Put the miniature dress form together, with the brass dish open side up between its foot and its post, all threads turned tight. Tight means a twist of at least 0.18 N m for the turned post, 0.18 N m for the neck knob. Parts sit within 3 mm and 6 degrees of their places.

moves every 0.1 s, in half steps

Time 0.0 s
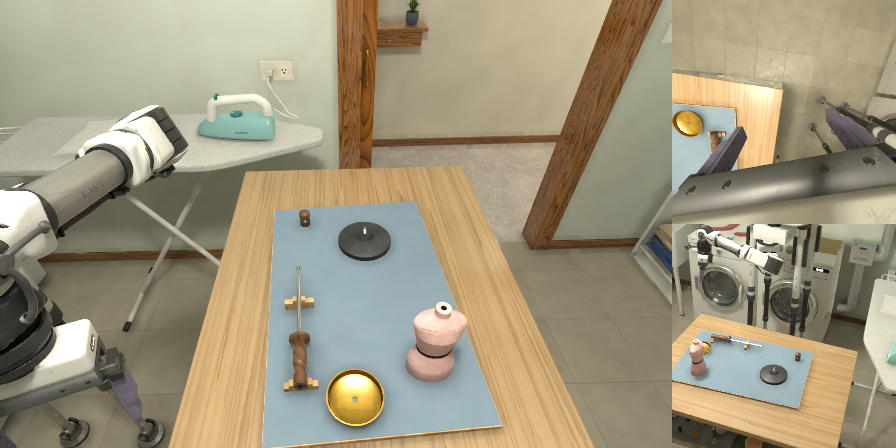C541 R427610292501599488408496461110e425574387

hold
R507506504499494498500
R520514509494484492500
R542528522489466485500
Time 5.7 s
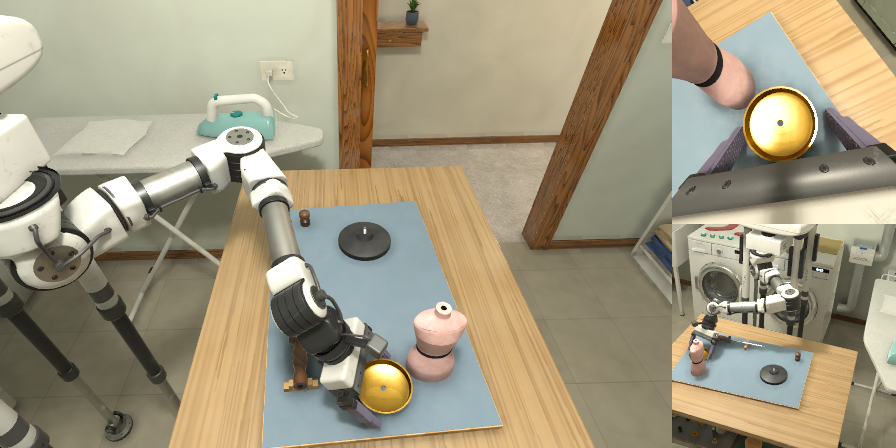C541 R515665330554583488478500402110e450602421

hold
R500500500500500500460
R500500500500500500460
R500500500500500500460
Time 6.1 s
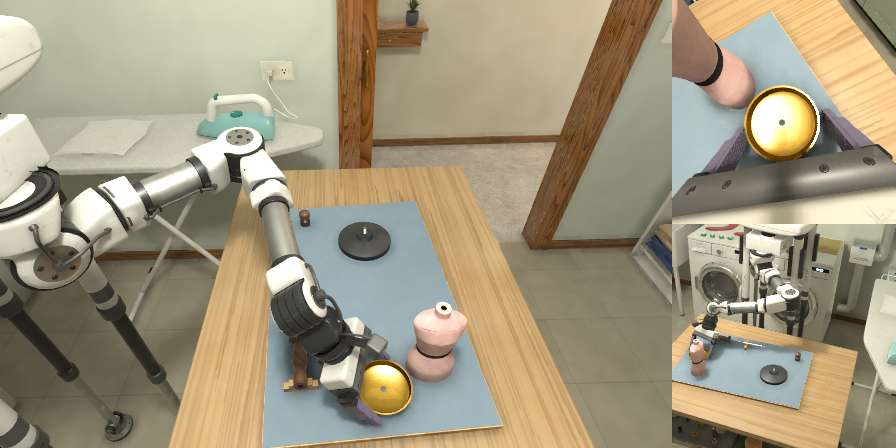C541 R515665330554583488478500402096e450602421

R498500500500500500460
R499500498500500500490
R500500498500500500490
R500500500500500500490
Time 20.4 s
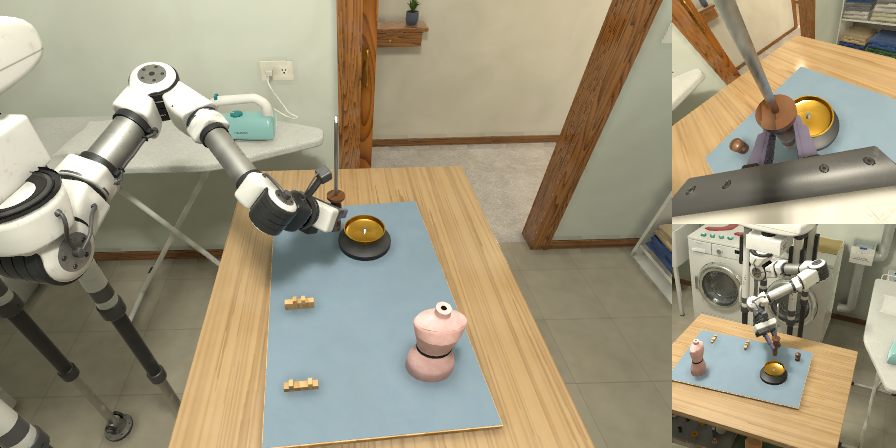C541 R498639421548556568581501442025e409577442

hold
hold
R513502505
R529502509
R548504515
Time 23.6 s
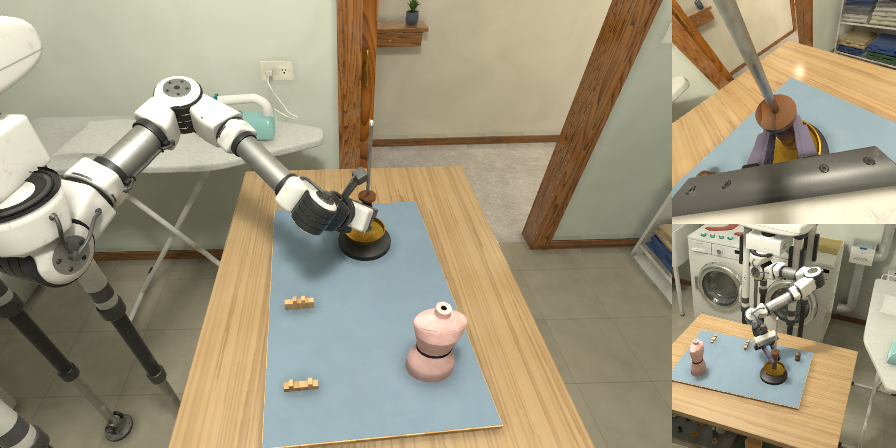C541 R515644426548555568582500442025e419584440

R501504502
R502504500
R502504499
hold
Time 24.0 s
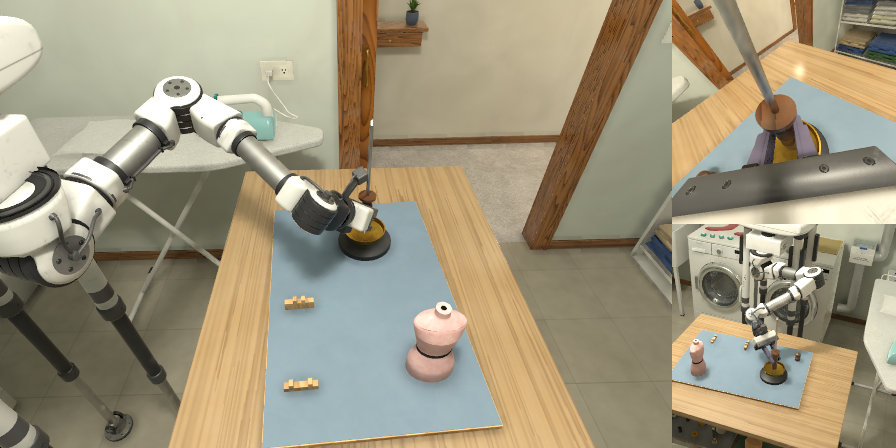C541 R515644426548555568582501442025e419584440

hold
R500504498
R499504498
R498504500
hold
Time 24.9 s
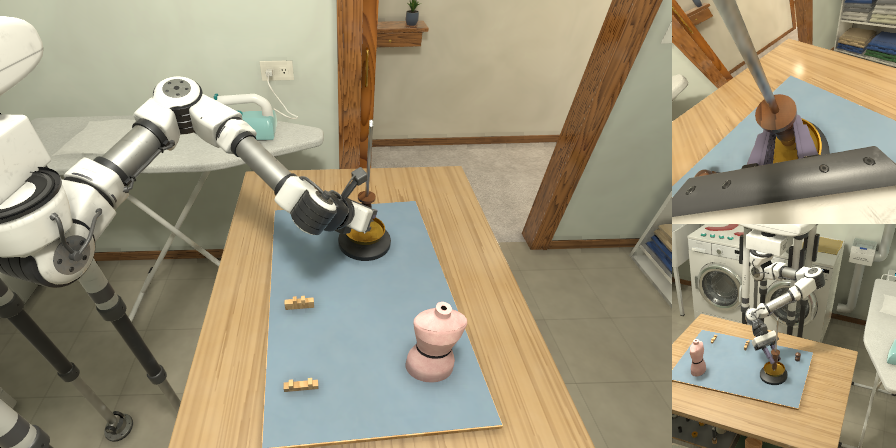C541 R515645426548556568581500442025e419584440

R500502500
hold
R500504500500500500500
R500504500498500500500
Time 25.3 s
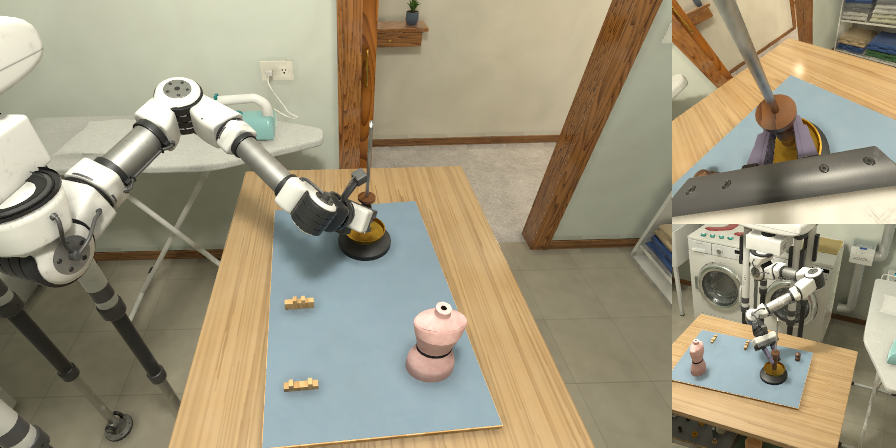C541 R515645426548556568582500442025e419584440

R500506500
R500504498
R500506498
hold
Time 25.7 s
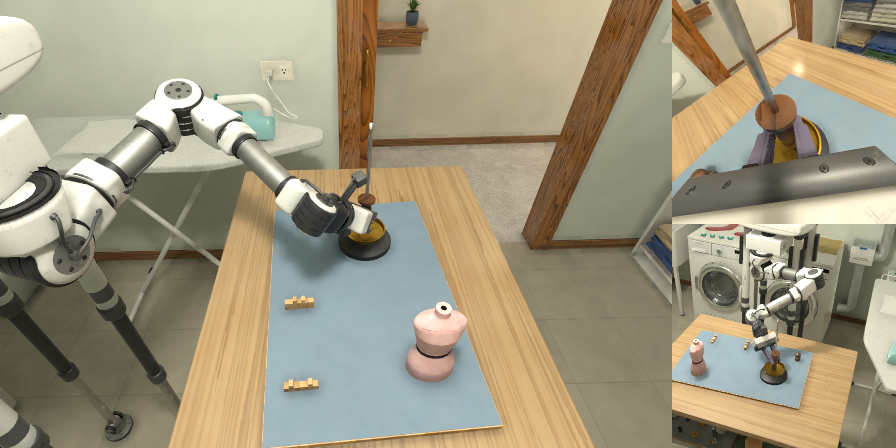C541 R515646426548556568582499442025e419585440

R500504500
R502504500498502501500
R500506500
R500508500
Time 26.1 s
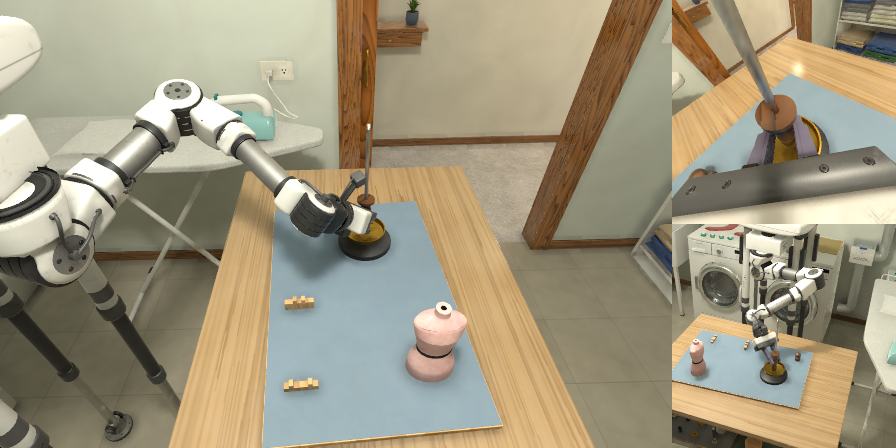C541 R515647426549556567581499442025e419585441

R500510500500500500500
hold
R500508500500500498500
R500506500
R500506500500500500500
R500504500500500502500
R500500500500500500500
hold
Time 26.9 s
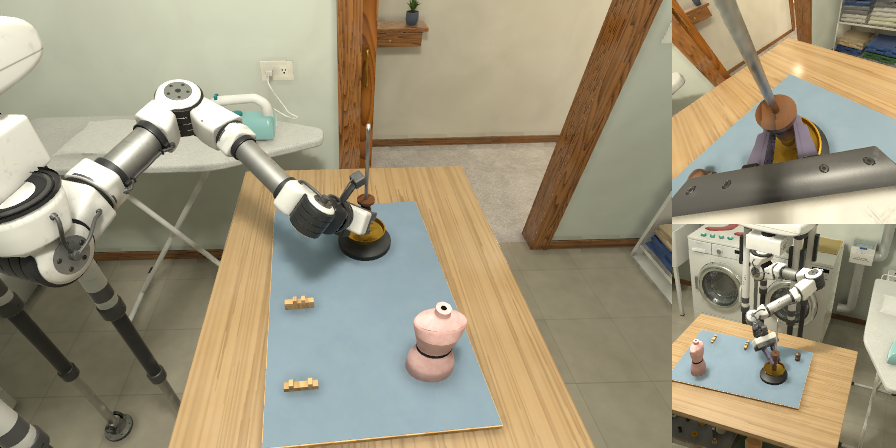C541 R515647426549555567581498442025e418586441

hold
hold
hold
R500500500500500500539
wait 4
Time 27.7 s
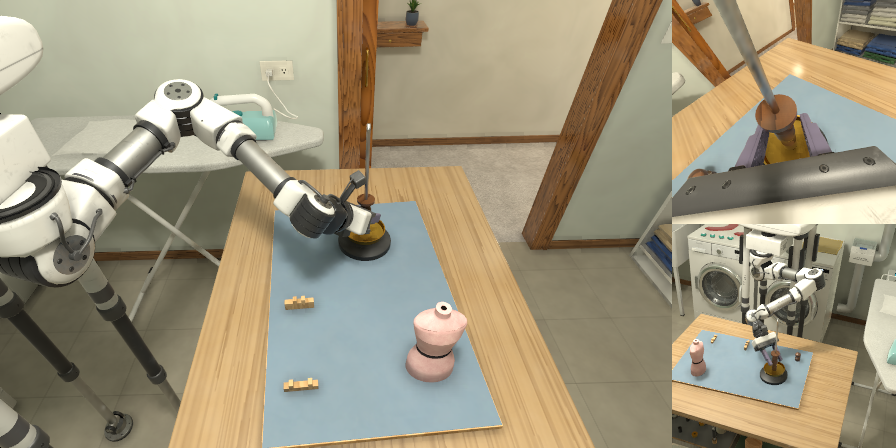C541 R515647426549555567581498442052e418585441

hold
hold
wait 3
R500496500
R500484500e500482500
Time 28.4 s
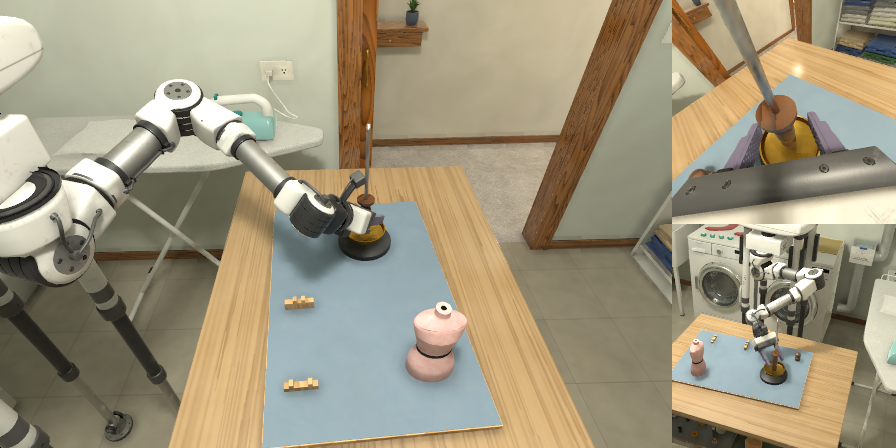C541 R515646426549555567581498442064e418585441

R500466500e500466500
R500454500e500456500
R500458500e500460500
R500470500e502468500
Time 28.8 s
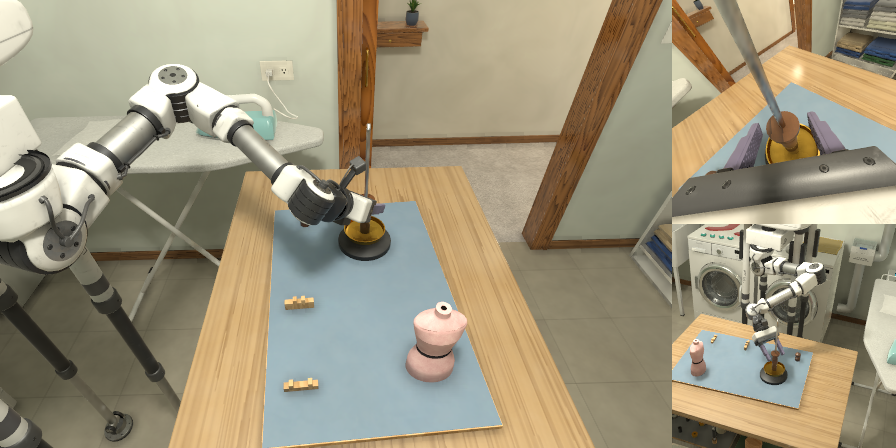C541 R515638426549555567581498442064e418578441

hold
hold
hold
hold
hold
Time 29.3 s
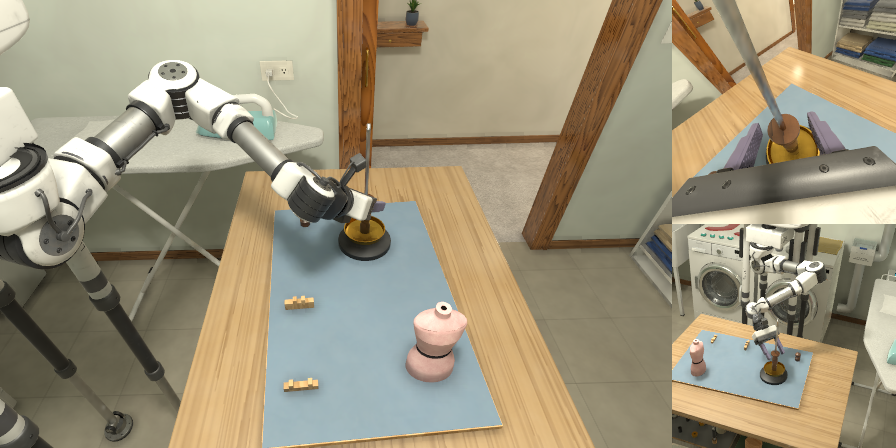C541 R515637426549555567581498442064e419576441

R500482500
R500460500
R500428498498500501500
R499404498495500503500
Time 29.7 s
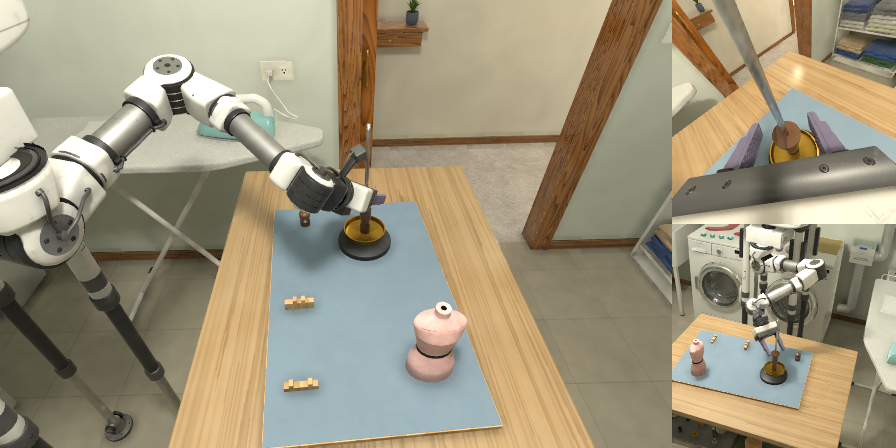C541 R515630426549556567581498442064e417572440

R497384495485500511500e473452494
R496382493475500519481e480476499
R494388490462500528500e490484498
R494400492452500536500e509480490
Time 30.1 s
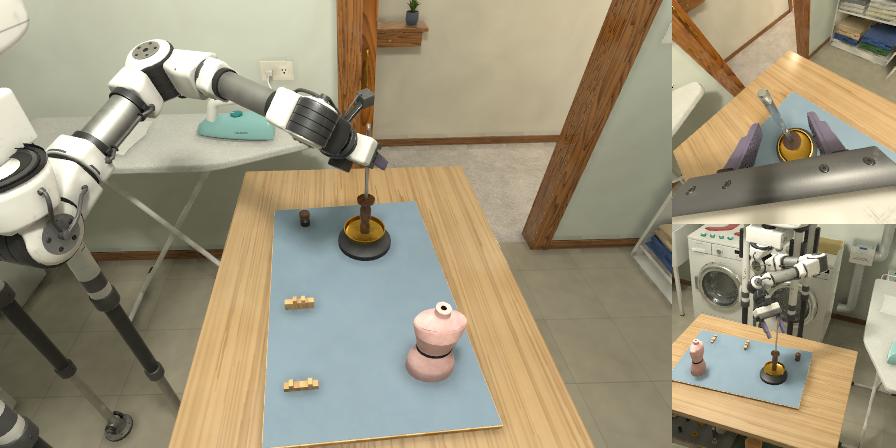C541 R514607425541571557582499442063e413566440

R496416493443500540500e527482482
R497432493438500543500
R499448496439500541500
R500454498443500540500
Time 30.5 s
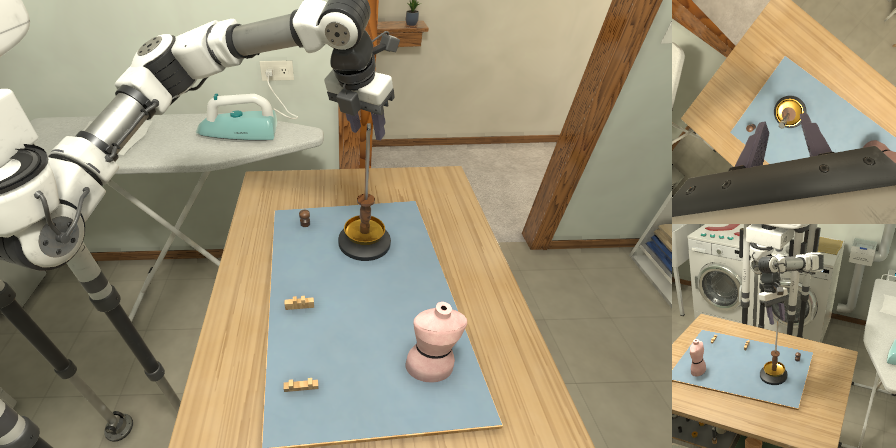C541 R513592424517596523581500442045e420563436

R500466500456500531500
R502476500470500522500
R500490502485498511500
hold
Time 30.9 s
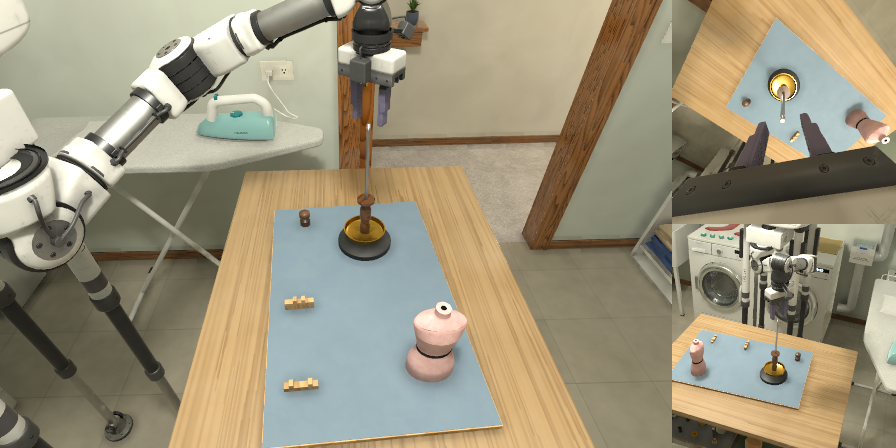C541 R513587424500600500581500442045e430563430

hold
hold
hold
hold
R500504500500480500485
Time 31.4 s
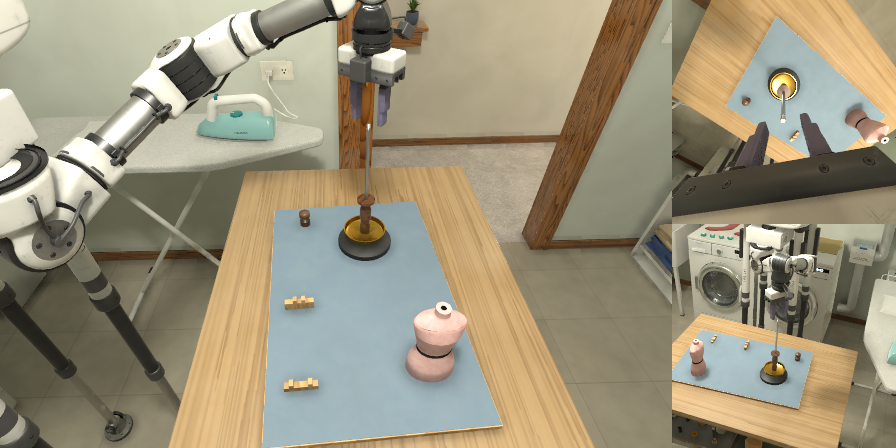C541 R513587424500600500582500442045e430563430

R500508500500456500500
R500516502500426498500
R500520502500404498500
R500524500499390498500
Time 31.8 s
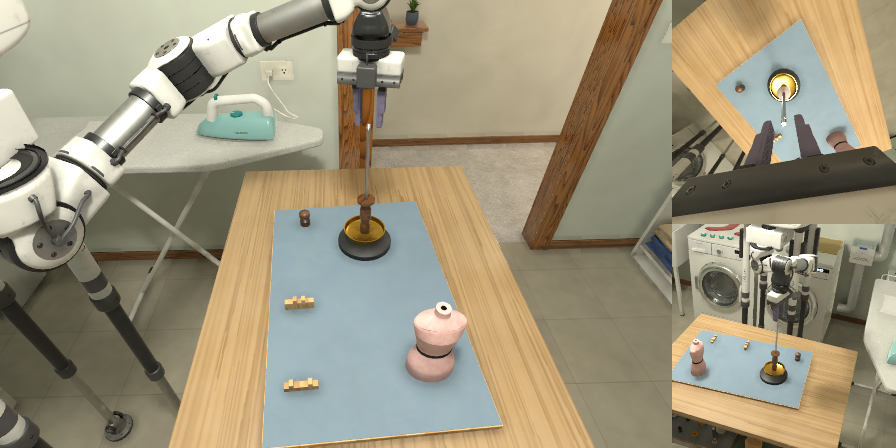C541 R513590424500600501599500483030e428563431

R500524500498386500500
R500524502500386500500
R498522501500390500500e495502505
R498518500500410500500
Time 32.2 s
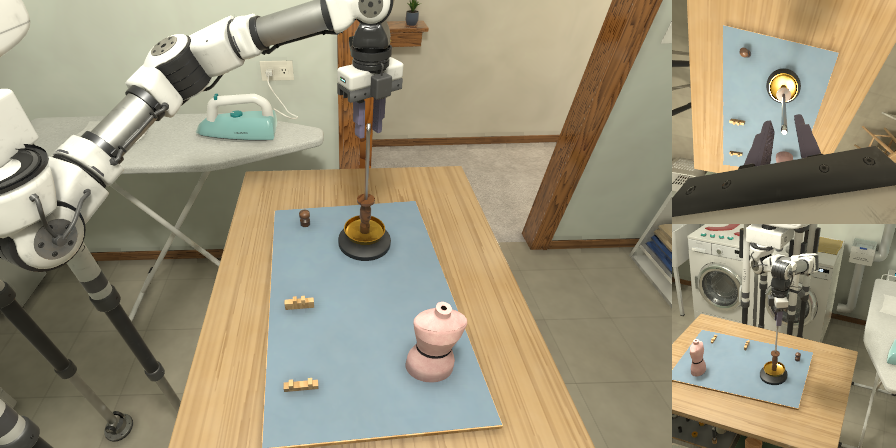C541 R513595424500600501582500557030e427562432

R500514500498434500500
R500506500500464500500
hold
hold
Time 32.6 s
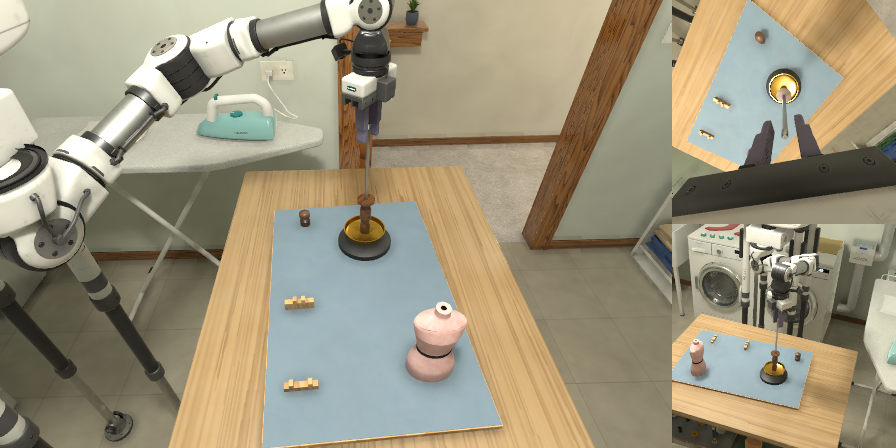C541 R513596424500600500561500579030e426562432

R500500500
hold
hold
R502500500
R502500500498500500470
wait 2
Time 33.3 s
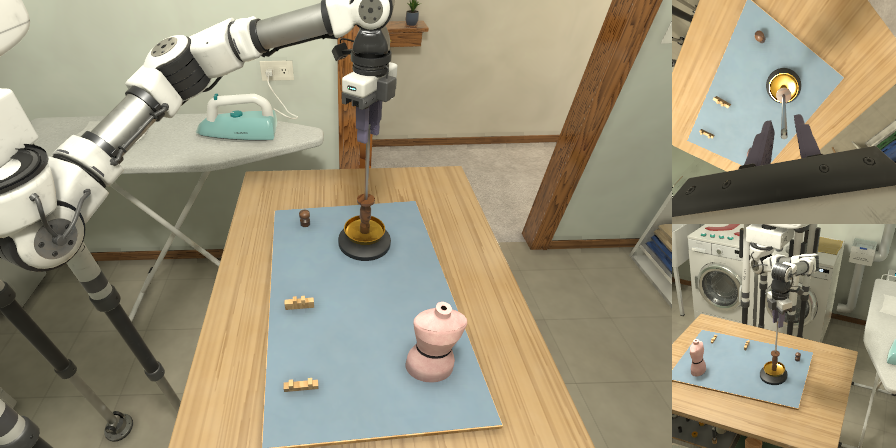C541 R513596424500600500561500579023e426563432

hold
hold
hold
R500500500500526500500
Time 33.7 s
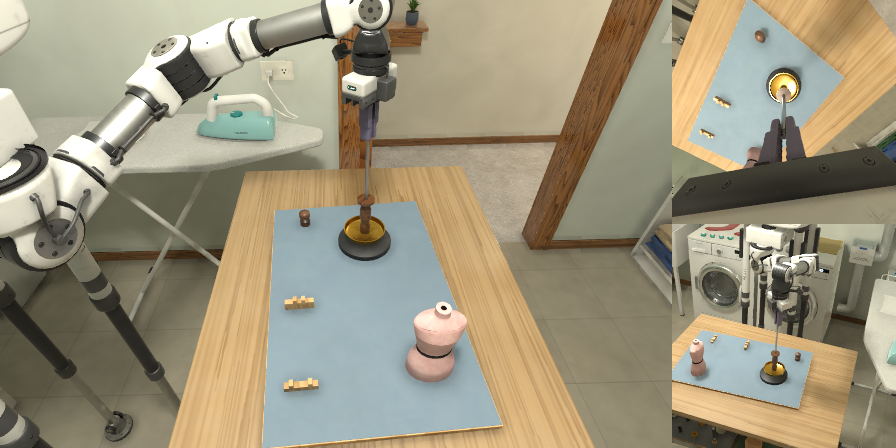C541 R513596424500600500561501579007e426563432

R500502500502572500500
R500502500502610500500
R500502500502624500500
R500502500500626500500
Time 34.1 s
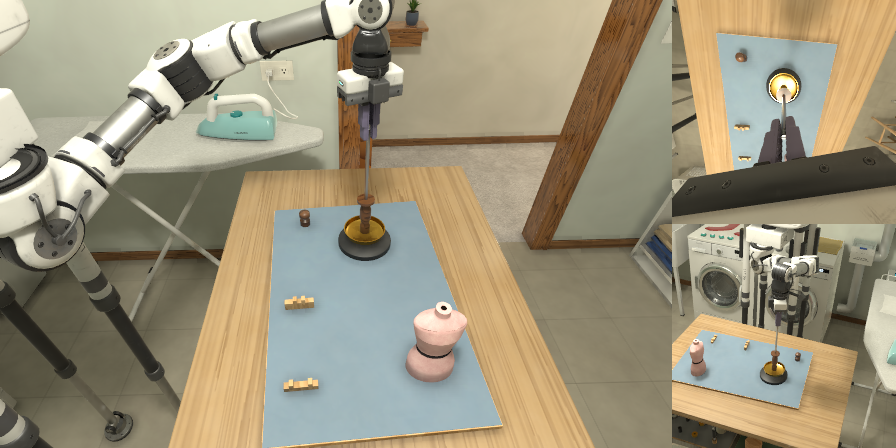C541 R513596424500600500596500528007e427565433

R500502500500628500500
R500502502500628500500e498498501
R500502502500628500500
R500502502502626500500
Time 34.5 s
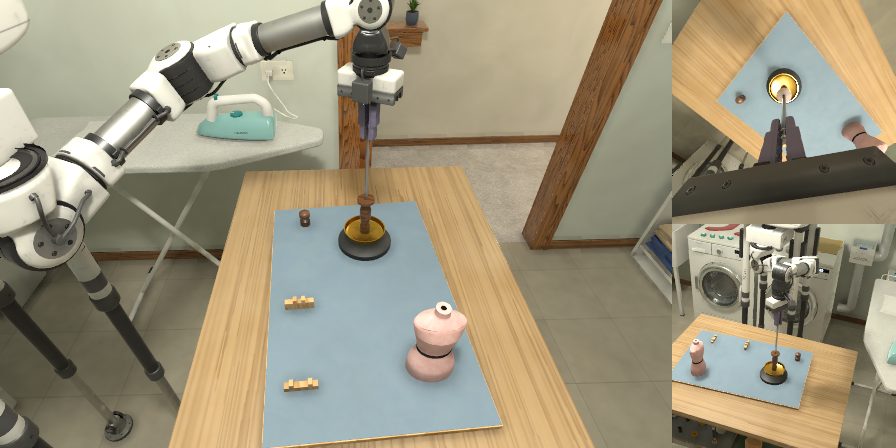C541 R513596424500600500583500444007e427565433

R500502500502626500500
R500502500502626500500e500500500
R501502502502628500500e497490497
R501502502502628500500
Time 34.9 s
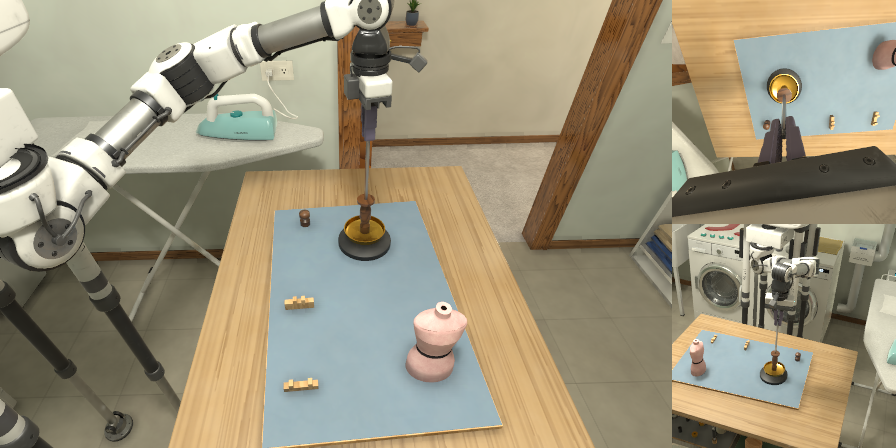C541 R513596424500600500511500401007e427566433

R501502502501628502500
R501502502502626500500
R501502502502626500500e500490498
R502502500502626500500
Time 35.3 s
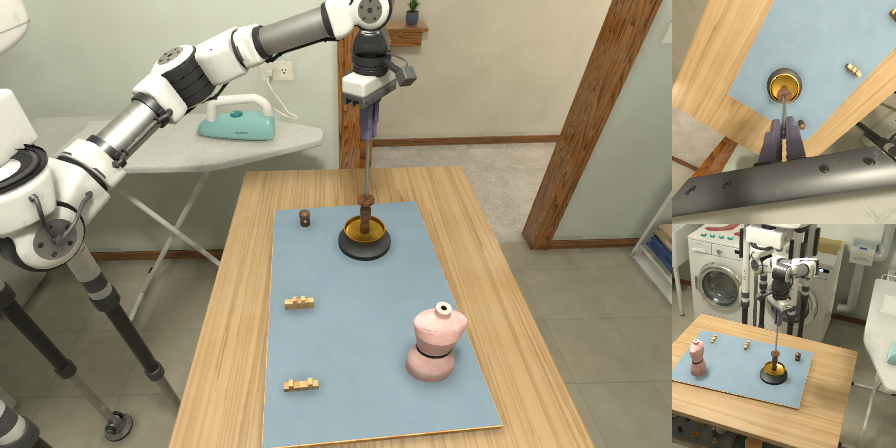C541 R513596424500600499431499427007e428566433

R502502500502628500500
R502502500502628500500
R502502500502628500500e498496500
R502502500502626500500
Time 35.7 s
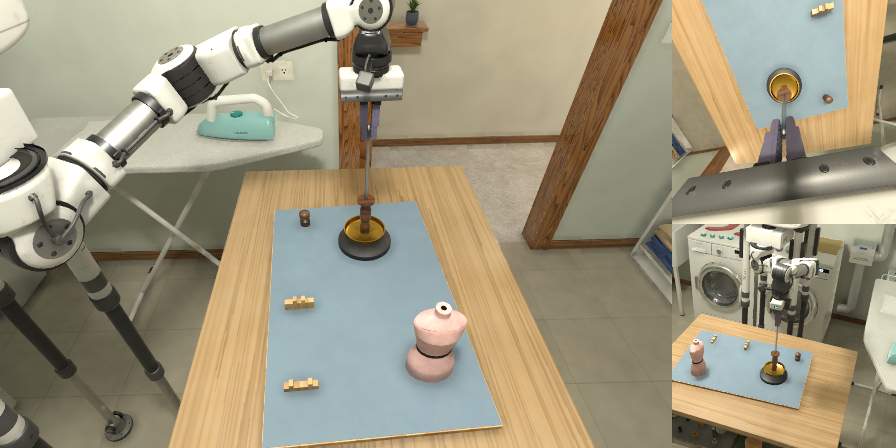C541 R513596424500600499400500506007e428566433

R502502500502626500500e496496499
R502502500502628500500
R500502500500628500500
R500502500500602500512
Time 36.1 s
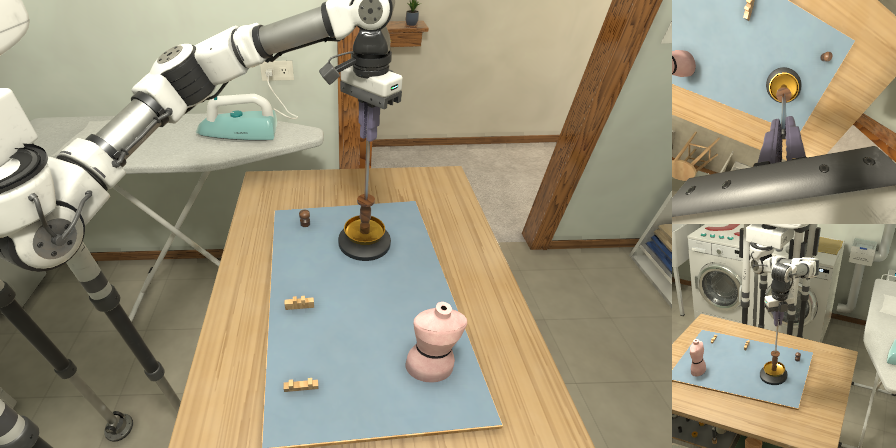C541 R513597424500600500441500580007e428567433

R500502500500554500500
hold
hold
R502502500500500500500
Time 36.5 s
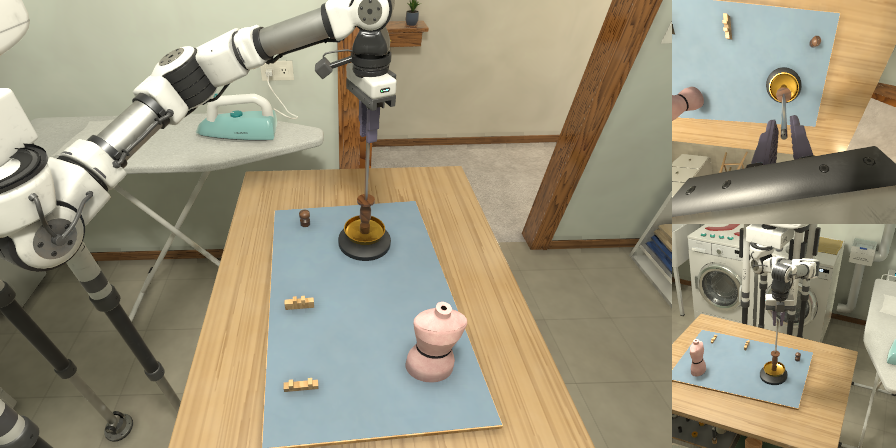C541 R513597424500600500461500592019e428568434

hold
hold
hold
R500498500500452500500
R500498500500404500500
